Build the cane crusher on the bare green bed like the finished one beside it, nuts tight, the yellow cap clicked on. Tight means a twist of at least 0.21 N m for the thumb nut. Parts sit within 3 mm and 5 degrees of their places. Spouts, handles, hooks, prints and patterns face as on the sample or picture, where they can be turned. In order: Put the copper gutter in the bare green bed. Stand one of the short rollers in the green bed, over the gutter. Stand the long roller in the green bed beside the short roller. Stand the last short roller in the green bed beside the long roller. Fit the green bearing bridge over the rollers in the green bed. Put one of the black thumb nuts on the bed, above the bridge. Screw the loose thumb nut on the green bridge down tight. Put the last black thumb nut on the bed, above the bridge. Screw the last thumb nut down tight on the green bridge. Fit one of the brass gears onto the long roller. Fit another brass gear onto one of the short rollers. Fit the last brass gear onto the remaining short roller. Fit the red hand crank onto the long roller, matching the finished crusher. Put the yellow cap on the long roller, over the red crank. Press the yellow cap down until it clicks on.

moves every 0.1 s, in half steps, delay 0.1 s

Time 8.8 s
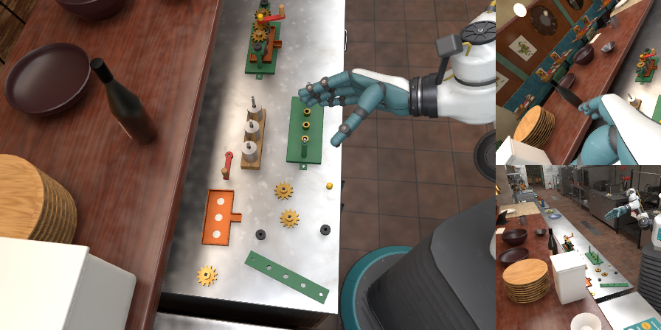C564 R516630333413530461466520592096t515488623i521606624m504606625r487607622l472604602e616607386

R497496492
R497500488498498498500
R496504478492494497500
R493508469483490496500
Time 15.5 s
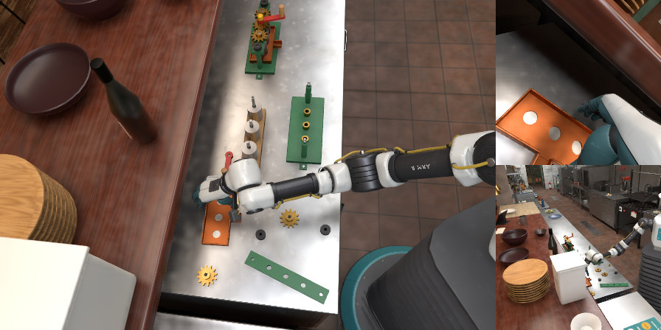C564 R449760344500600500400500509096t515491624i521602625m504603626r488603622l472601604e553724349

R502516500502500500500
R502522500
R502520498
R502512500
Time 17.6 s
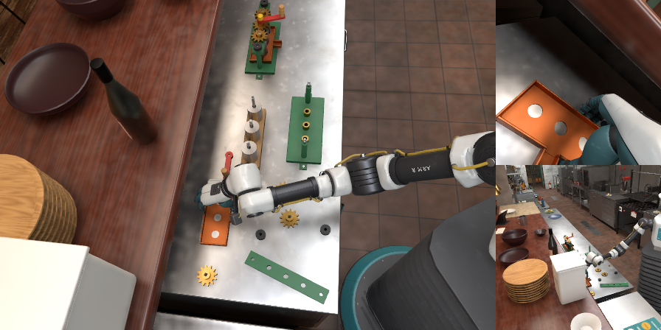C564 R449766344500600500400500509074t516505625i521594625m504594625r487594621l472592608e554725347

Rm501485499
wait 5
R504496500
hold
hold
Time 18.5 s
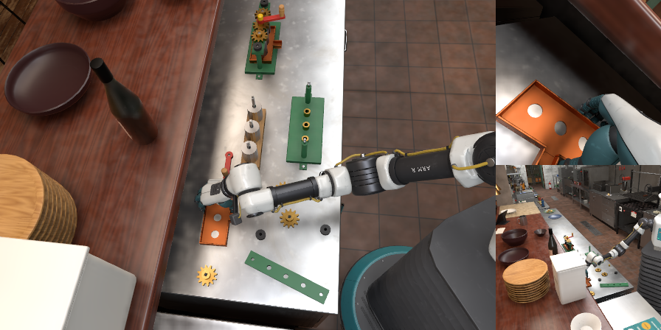C564 R449765344500600500400500509074t516505625i521594625m504594625r487594622l472591608e554725347

Rt500545490r500493500
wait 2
R502486500
R504474498
R504452496
R507432487500496500500
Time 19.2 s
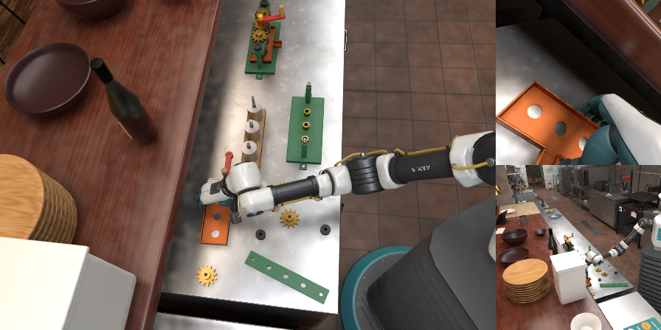C564 R450762344501600500400500509074t516505625i521594625m504594625r487594621l472591608e553724348

R517416468500488500500
R526410445500480500500
R533410430500476500500
R536412424500474500500
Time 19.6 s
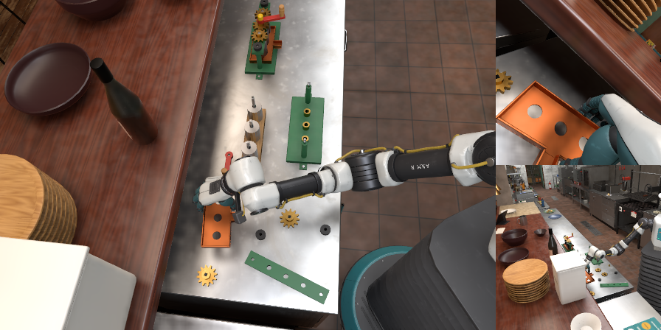C564 R454746335500600501400500498074t516505625i521594625m504594625r487594621l472591608e553723348

R537418418500472500500
R539428415500470500500
R536442422500472500500
R531454434500476500500
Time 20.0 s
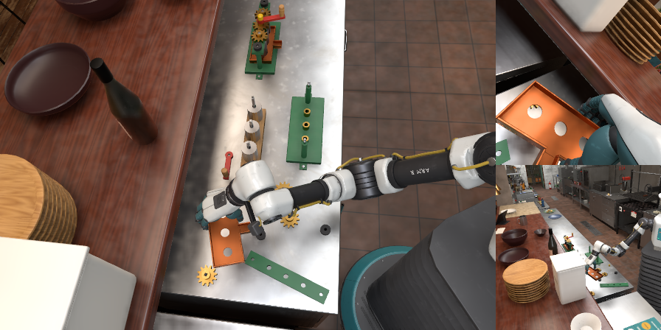C564 R460732320499600501402500479074t516505625i521594625m504594625r487594621l472591608e551724342

R523468453500484498500
R515478470498490498500
R508488485
hold
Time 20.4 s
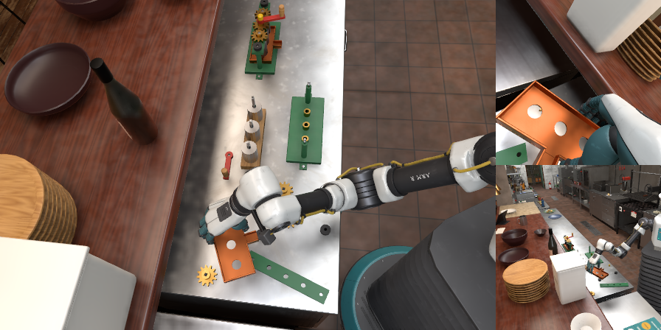C564 R463728313500600501404500471074t516505625i521594625m504594625r487594621l472591608e550724337

hold
R502496500
hold
B499499498
B496494492
B492488483
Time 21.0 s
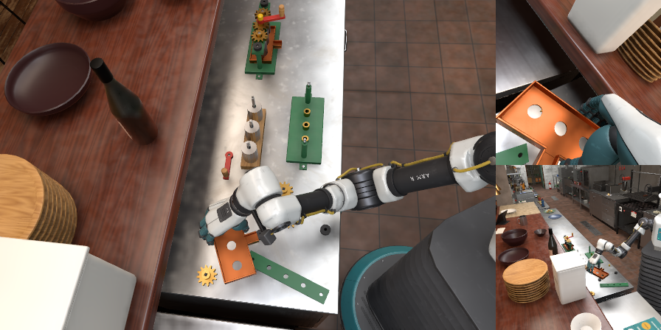C564 R464728314500600501404501472074t516505625i521594625m504594625r487594621l472591608e551724339

B488482473
B483476465
B480472459
B477468454
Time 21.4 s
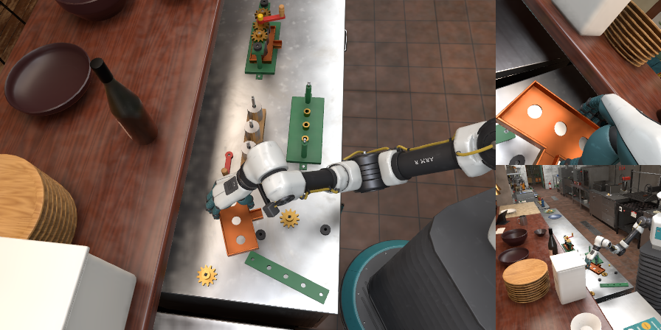C564 R469728338500600501402501480074t516505625i521594625m504594625r487594621l472591608e559724358

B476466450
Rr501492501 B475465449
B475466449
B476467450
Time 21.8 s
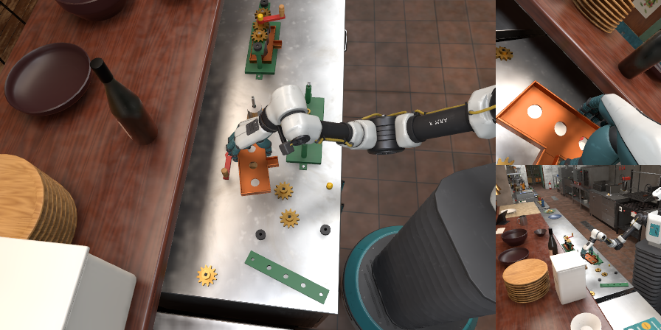C564 R483728379500600501400500495074t516505625i521594625m504594625r488594622l472591608e575724384

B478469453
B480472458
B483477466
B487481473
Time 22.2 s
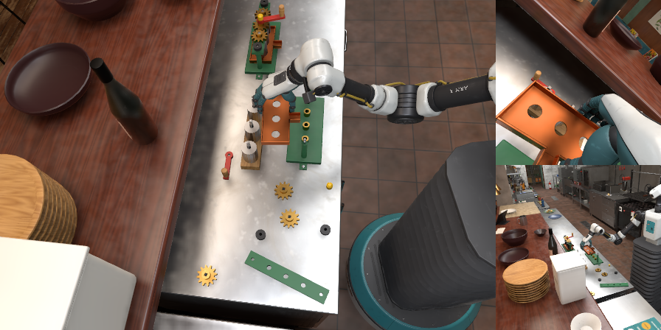C564 R501728412500600500400500509074t515505625i521594625m504594625r488593622l472591608e592724404

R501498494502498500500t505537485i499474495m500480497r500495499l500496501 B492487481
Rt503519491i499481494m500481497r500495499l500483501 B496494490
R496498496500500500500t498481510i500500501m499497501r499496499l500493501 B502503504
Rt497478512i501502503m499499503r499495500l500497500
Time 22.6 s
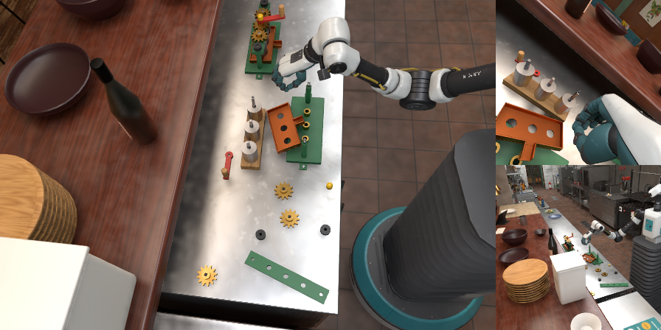C564 R509728423500600501401500513000t518555613i520562623m505566622r488583621l472580610e596725408

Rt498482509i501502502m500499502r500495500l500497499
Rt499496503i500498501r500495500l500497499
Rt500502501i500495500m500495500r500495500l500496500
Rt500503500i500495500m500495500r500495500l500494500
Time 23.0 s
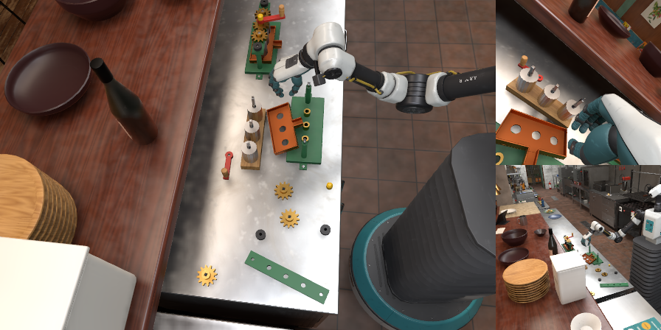C564 R506728420500600501401500512014t515535625i521563626m504566625r488577621l472577609e595724408

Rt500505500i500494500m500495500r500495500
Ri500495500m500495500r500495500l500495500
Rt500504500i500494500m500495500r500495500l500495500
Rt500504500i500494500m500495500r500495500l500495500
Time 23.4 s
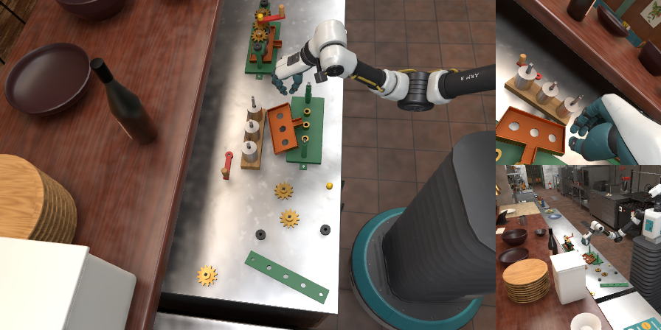C564 R506728420500600500401500512003t515540625i521556626m504560625r488571621l472571609e595724408

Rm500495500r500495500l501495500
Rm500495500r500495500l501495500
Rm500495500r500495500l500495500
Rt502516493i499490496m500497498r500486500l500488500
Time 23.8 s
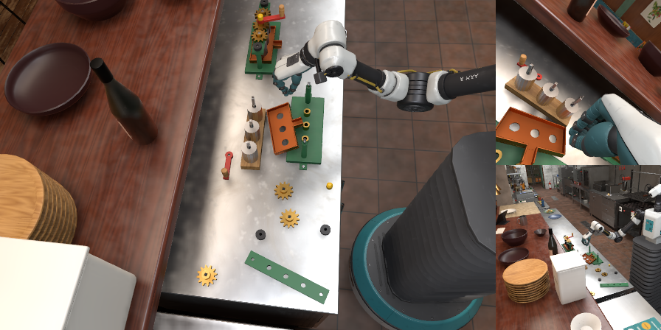C564 R506728421500600500401500512000t515542625i521553626m504553626r488565621l473564609e595724408

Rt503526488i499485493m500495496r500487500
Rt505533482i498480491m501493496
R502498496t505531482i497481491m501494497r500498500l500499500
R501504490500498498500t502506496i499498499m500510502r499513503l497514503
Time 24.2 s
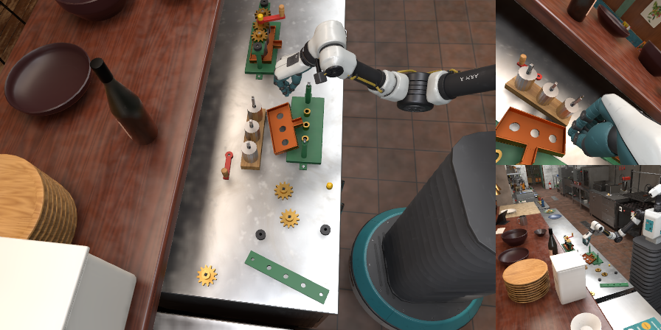C564 R506728420500600500401500512000t514549622i523551626m504552624r488551622l473553609e595724408

R498514480499494494500t500467504i500529503m499529503r499535503l497530502
R492528467499490488500t499445502i501545501m499540502r500538501l500540496
R489540455498486482500t500449501i500537500r501533497l502527495
R488550445500482480500t501471498i498523497m500519498
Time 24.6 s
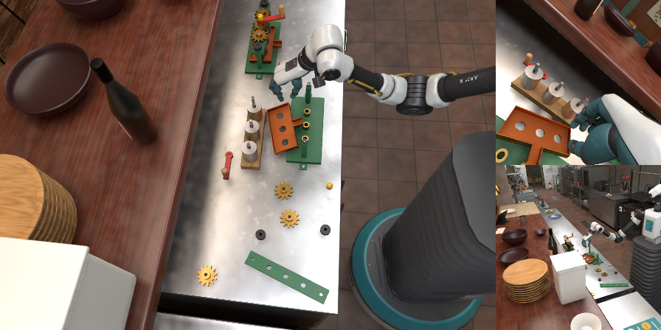C564 R505732416506600500400506507060t513511626i523586629m503586628r487587624l470589609e592725402

R488554443500482478500m500509498l502507497
R488554441500482478500l501505498
R490554445498482480500t501501500i499500499
R491558453498486484500
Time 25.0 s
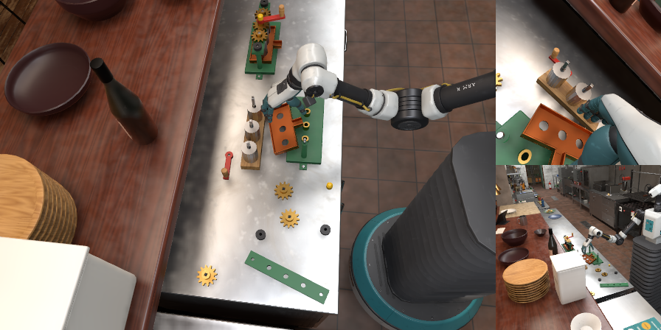C564 R503744405521598501402521495091t514494624i521599626m503599626r487599622l472599605e586724390

R494554466499490488500i500500499m501500500
R498540482
R501526492
hold
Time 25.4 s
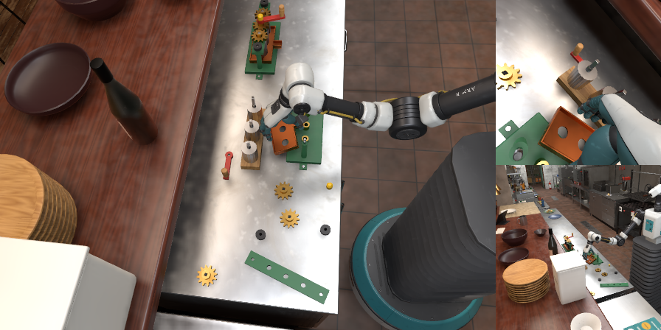C564 R502754400528596501405528489089t515495624i521599625m504599626r487599622l472599605e585724387

hold
hold
R498504498
R496514498
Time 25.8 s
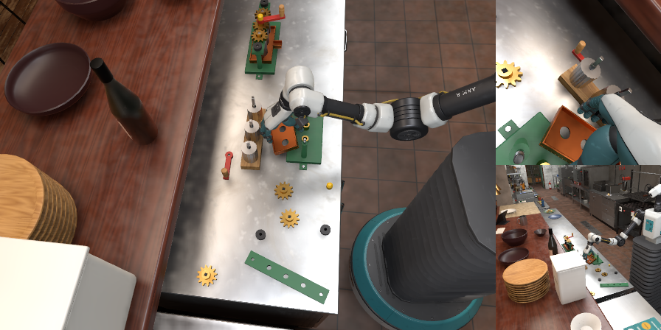C564 R502755400528596501405528489089t515495624i521599625m504599626r487599622l472599605e585724386

R494524499502498500500
R496528498
R498524498
R502518498
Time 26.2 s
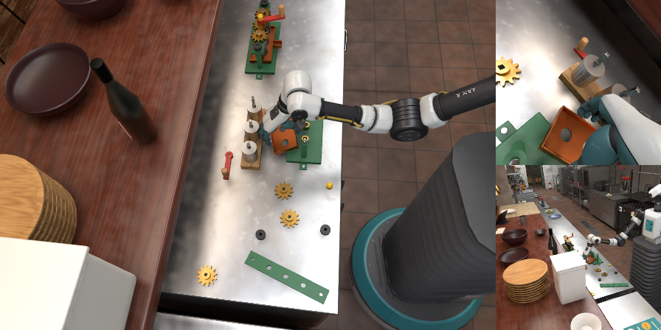C564 R501760400528596502405528488089t515495624i521599625m505599626r487599622l472599605e585724386

hold
R502502498m499501499
R502500498500500498500m499502499
Rt500506500i500494500m499496499r500496499l500496502
Rm500495500
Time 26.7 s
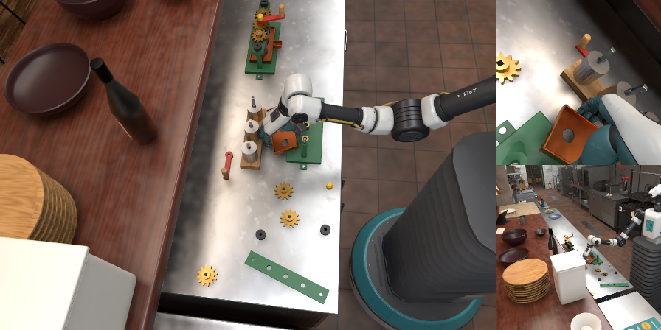C564 R501762400527596502405527488088t515496624i521598625m504597625r488598622l472598605e586725386

Rt500505500i500495500m500494500r500496500l500496502
R502496498i500495500m500494500r500494500l500496502
Rt500507501i500496501m500498501r500494500l500495502
Rt500522500i500490501m500496500
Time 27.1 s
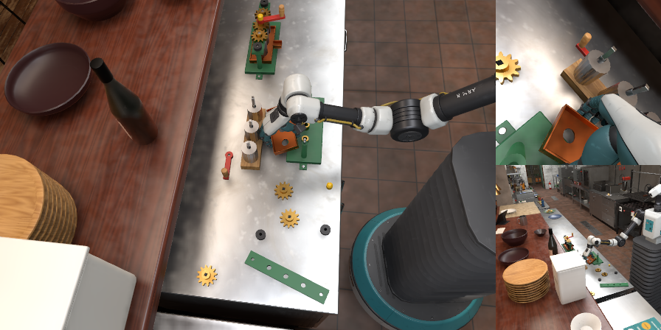C564 R501762400528596502405528488078t515499624i521592625m504592625r488592621l472592608e586725386

Rt501537497i499484500m500493500r500496500
Rt502540495i499481499m500490499r500495500
Ri500480499m500489499l500499500
Rt501538495r501494501
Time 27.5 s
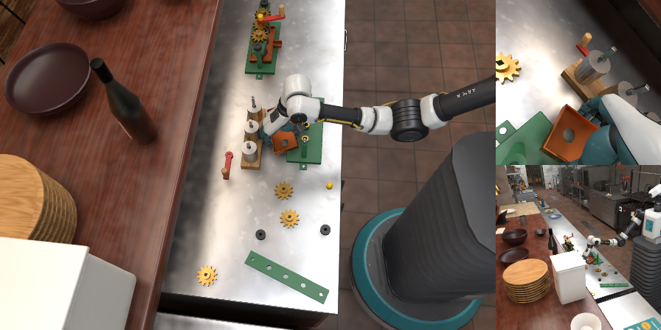C564 R501762400528596502405528488074t516503625i521592625m504592625r487592621l472590609e586725386

hold
hold
R504492498500502504500
R506486497501504506500
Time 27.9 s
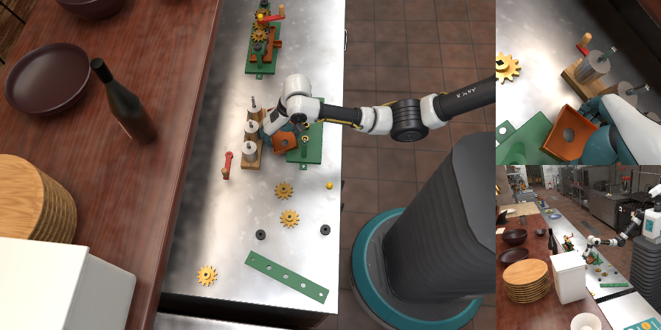C564 R501762400528596502405528488074t516503625i521592625m504592625r488592622l472589609e586725386

R508478499501506510500
R510472501501508512500
R512470501501508514500t500538495r500495500
R512472499500510516500
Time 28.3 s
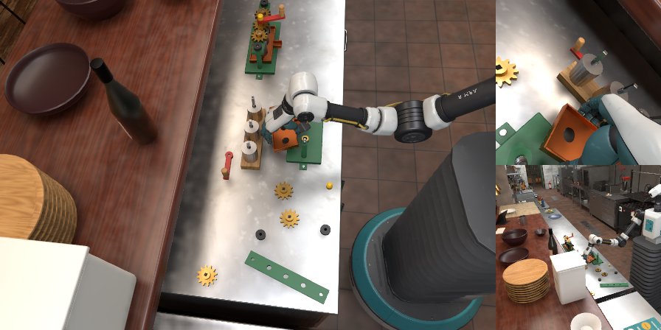C564 R502758400520598501402520493074t516503625i521592625m504592625r488592622l472589609e590728386

R512474501500512518500
R514476502502514518500
R517478504502514518500
R518480502502516520500
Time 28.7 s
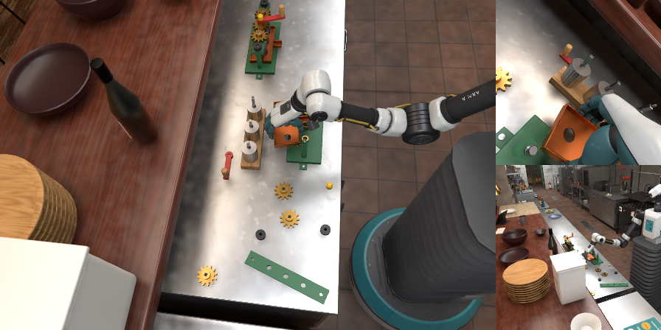C564 R504754400508600500400508502074t516503625i521592625m504592625r487592622l472589609e597732387

R532484501502514518500
R546490497502512516500
R558496494501508510500
R559502492
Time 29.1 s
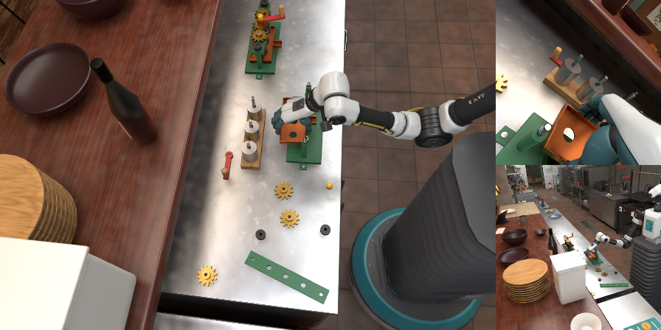C564 R512753400497600501401497511074t516503625i521592625m504592625r487592622l472589609e608738386

R548502493
R532502495
hold
R506498497
